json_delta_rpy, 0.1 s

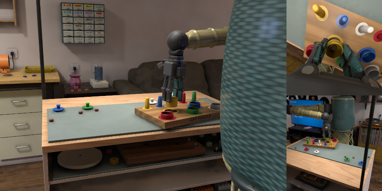R 567 -124 100, 0 7 -100, -6 -100 -7, 47. Camera -240 675 380, 76 -61 -24, -62 -79 2

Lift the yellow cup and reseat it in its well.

{"arm": {"position": {"x": 0.2, "y": 0.6, "z": -0.2}, "rotation": {"roll": -0.4, "pitch": 0.0, "yaw": 0.0}, "grip": 0.33}}
